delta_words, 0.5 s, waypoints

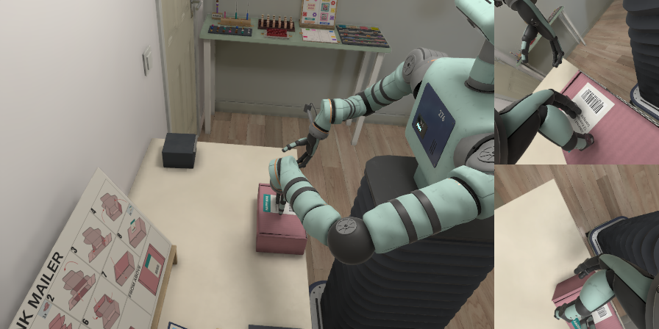R 184 760 951, -86 46 -23, 46 88 5, 62, tips 13 2 105, 18 77 105, 4 77 105. L 151 816 784, -2 98 -18, -9 -18 -98, 39, tips 13 -14 104, 17 -64 106, 3 -66 105. Base. Camera 907, 4 64 77, 100 -6 0

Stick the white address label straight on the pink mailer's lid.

R left 3 away 4 tipaway 0t501501500i500499500m500500500 L right 4 down 5 near 2 tipnear 1 open 3t500500500i502496500m501498501 B500500500
